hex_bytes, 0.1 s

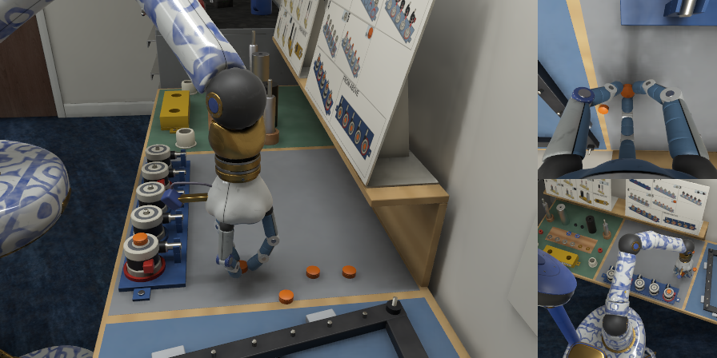R -35 446 545, 1 100 -1, 38 1 92, 17, tips 0 -16 147, 15 8 146, -15 8 146. Base. Camera 479, 1 49 87, 100 -1 0

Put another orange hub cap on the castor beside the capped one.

8F482678A800800800FC9800800800800800800800800800800800800
